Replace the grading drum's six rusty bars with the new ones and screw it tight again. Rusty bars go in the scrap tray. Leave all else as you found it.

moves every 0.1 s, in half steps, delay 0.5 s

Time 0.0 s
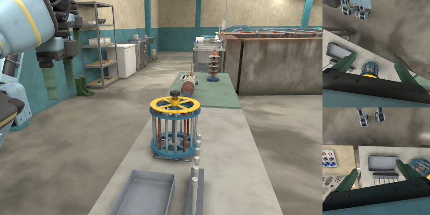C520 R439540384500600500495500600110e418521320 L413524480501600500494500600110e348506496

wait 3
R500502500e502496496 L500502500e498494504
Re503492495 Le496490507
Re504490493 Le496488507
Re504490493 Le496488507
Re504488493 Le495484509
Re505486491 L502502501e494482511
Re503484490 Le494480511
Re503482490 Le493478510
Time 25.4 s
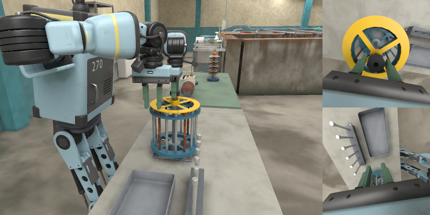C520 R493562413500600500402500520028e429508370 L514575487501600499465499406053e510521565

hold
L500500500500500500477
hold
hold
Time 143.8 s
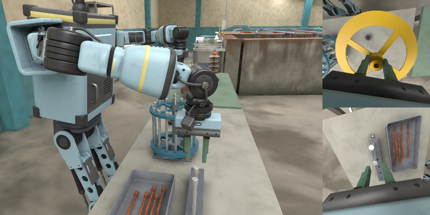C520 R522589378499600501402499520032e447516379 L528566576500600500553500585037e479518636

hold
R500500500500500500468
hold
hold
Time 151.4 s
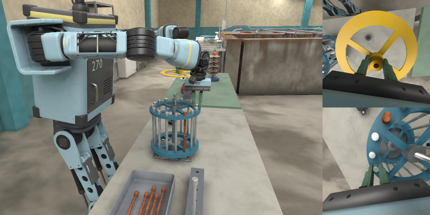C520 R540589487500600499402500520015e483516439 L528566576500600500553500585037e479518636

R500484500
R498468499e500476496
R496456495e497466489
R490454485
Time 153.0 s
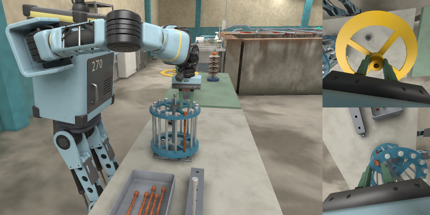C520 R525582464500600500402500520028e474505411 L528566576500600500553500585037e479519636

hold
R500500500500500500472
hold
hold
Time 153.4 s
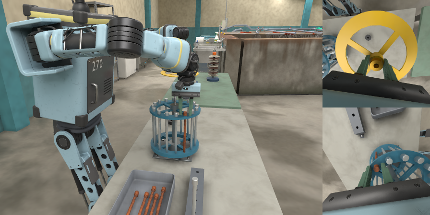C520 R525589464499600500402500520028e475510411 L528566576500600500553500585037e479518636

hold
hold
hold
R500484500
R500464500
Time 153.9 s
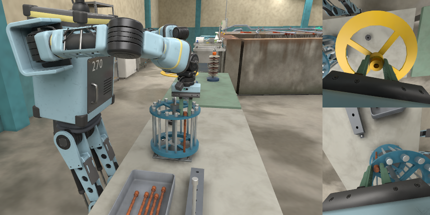C520 R524589464499600500402499520016e475510411 L528566576500600500553500585037e479518636

R500438500e491462495
R500416500e490452497
R500400500e488450496
R498396499e488450498
R498396499e486450501
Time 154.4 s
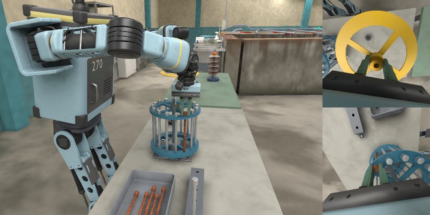C520 R525588464499600500402499520015e475509411 L528566576500600500553500585037e479519636

R500402500e488454505
R499428502e493466505
R499456502
R500476500
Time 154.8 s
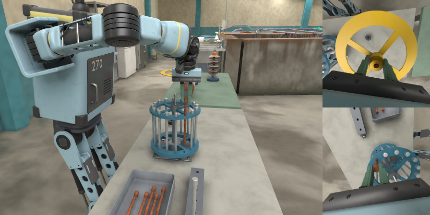C520 R525571464499600500402499520015e473500410 L528566576500600500553500585037e479518636

R500490500
hold
hold
R500484500
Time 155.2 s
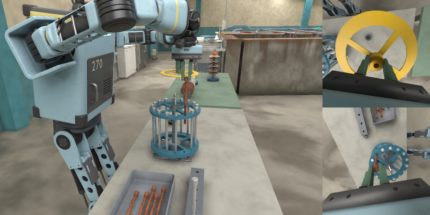C520 R524551465499600500402499520015e470491411 L528566576500600500553500585037e480519636

R501466498
R497446496498500499500
R490440490496500500500
R476454473490500502500e480468494
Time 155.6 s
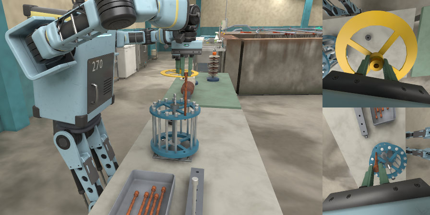C520 R524548465500600500402500520015e470489411 L528566576500600500553500585037e479519636

R459480453482502504500e474472481
R443504433475502505500e470482468
R433522421471500507500e468490458
R430530419469500506500e467492460
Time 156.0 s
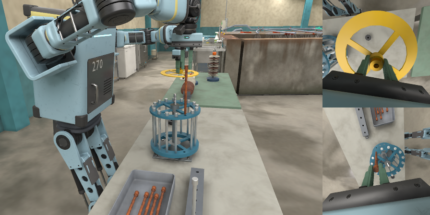C520 R524539464500600499402500520015e469487411 L528566576500600500553500585037e479519636

R430538419468500508500e471498462
R434542424469500506500e473504465
R437556428471502507500e480512469
R442560435472502505500
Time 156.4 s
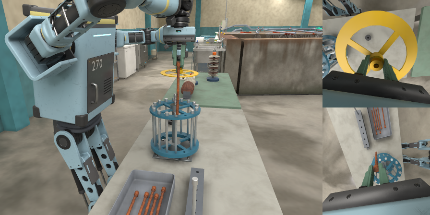C520 R514536453497599484402500520015e464481407 L528566576500600500553500585037e479518636

R446570439475500505500
R453578448478500507500
R459584453481500506500
R468590462482500504500e519540499
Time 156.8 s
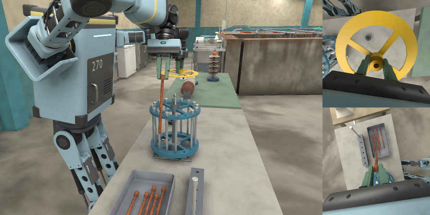C520 R499546435492592462402500520015e457481398 L528566576500600500553500585037e479519636

R474594472485500503500e526544507
R481598481487500502500e532552513
R487602486492500502500e534560513
R493602492495500502500e533568515
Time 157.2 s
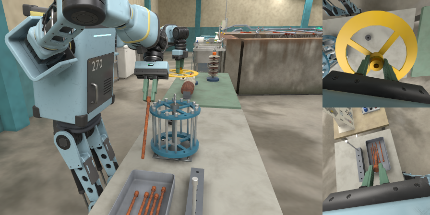C520 R488562423488583446402500521015e455486393 L528566576500600500553500585037e479518636

R497598496496500500506e523584508
R498584499e512576507
R498572499501500498500e508558506
R502568501513500498500e488556484
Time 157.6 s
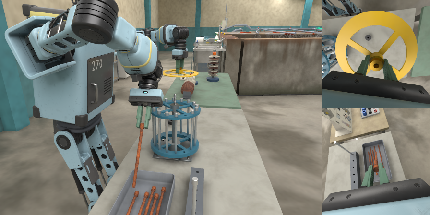C520 R483584417487576437402500521015e460497394 L528566576500600500553500585037e479518636

R498576504524500497500e464568461
R500576500533500493500e449562452
R500578500536500492500
R502578501537500490500
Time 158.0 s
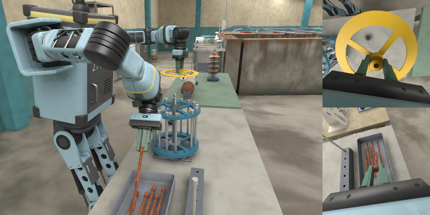C520 R482604416487575435402500521015e466513396 L528566576500600500553500585037e479518636

R501576503537500490500
R501572503536500492500
R501564503533500493500
R501544503523500494500
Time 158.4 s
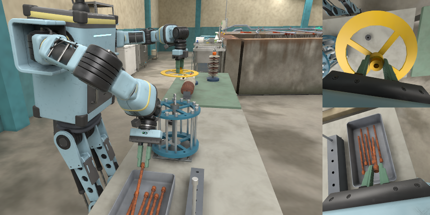C520 R482621416489586450402500521016e460527390 L528566576500600500553500585037e479518636

R502524501514500496500
R502510501507500499500
hold
hold
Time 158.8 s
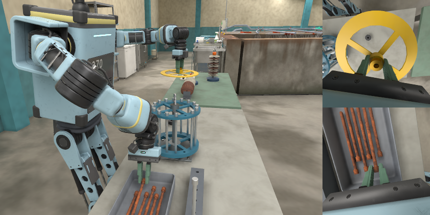C520 R482637416494596474402500521015e451534384 L528566576500600500553500585037e479518636

R500500500501500498510
hold
R498500499500500500500
hold
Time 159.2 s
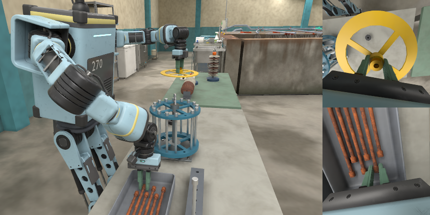C520 R482642417496598483402500521015e447538382 L528566576500600500553500585037e479518636

R500498500
R500484500
R500466500503500499500
R499438502507500499500e482460479
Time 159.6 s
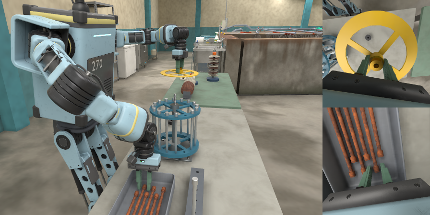C520 R482642417497598483402500521025e447538382 L528566576500600500553500585037e479518636

R499414502507498499500e474448472
R500400500507498499500e466446470
R501398498509500500500e463448471
R507396495510500498500e460450474
R507398490508500498504e459456478
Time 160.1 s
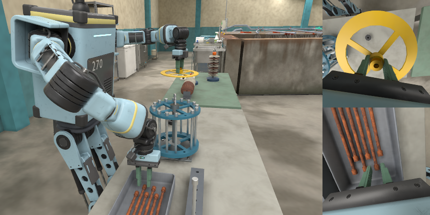C520 R482637417497599484402500521025e445535380 L528566576500600500553500585037e479518636

R514398482507500499500e459460483
R520404472509500500500e464464487
R532414458507500499500
R541430445504500500503
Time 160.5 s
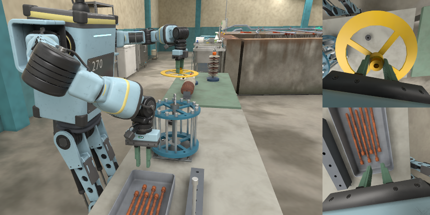C520 R483615417498600491402500520025e438524374 L528566576500600500553500585037e479519636

R550448432504500500500
R556468421
R559488416
R561498417
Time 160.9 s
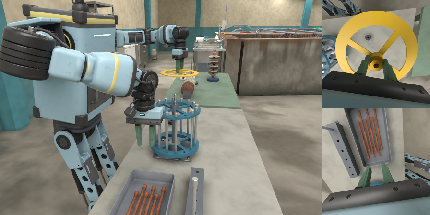C520 R486593412500600498402500520029e429515370 L528566576500600500553500585037e479518636

R561500415
R561500415e541498517
R559502416e548500521
R556506421e552510526
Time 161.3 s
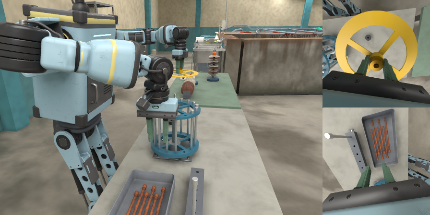C520 R498583396500600500402499520032e427512369 L528566576500600500553500585037e479518636

R545522438e545518526
R531536460
R515550481
R503552495
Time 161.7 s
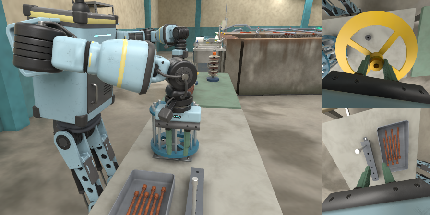C520 R511583377499600501402499520032e435512372 L528566576500600500553500585037e479518636

R500538500
R500522500
hold
R500504500
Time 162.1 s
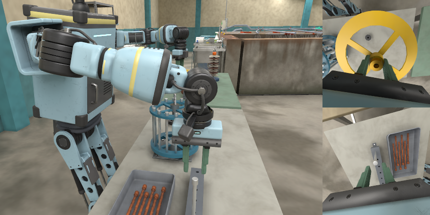C520 R519589366499600500402499520032e445516378 L528566576500600500553500585037e479518636

R500500500500500500468
hold
hold
hold
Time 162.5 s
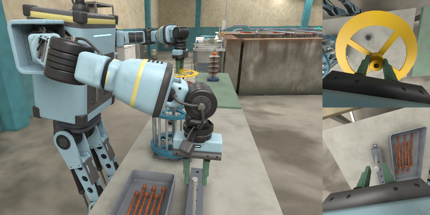C520 R519596365500600500402500520032e447520379 L528566576500600500553500585037e479518636

hold
hold
R498484499
R498462499
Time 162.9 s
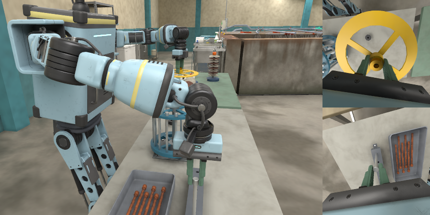C520 R520596365500600500402500520015e447520379 L528566576500600500553500585037e479518636

R500430500
R499404502e488454493
R499392506e488448496
R500392513e491452500
R501394523e492454502
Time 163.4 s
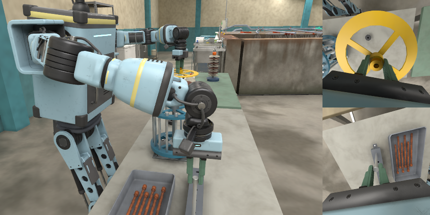C520 R519594365499600500402499520015e447520379 L528566576500600500553500585037e479519636

R502398535e494456506
R502404551e498458508
R502410564e499460511
R502424576e506464514
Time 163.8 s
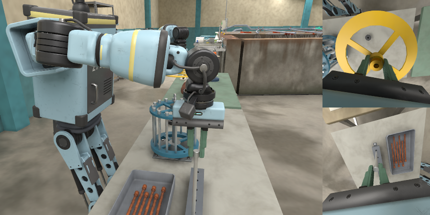C520 R519573366500600500402500520015e444511377 L528566576500600500553500585037e479519636

R504432586
R505450593
R503460599
R503468604e523474526
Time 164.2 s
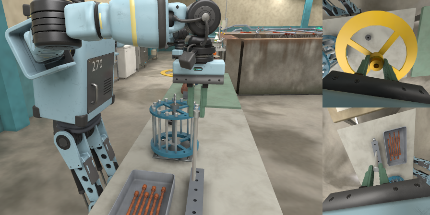C520 R520551375500600500402500520015e443501378 L528566576500600500553500585037e479518636

R504476607e525474529
R506484608e529480534
R506490608e533484536
R505492609e535484541
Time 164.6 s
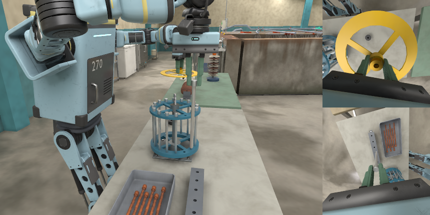C520 R521538395500600500402500520015e446494382 L528566576500600500553500585037e479518636

R503500608e537488545
R505496609e537484549
R503502608e540488556
R503502608e540490557
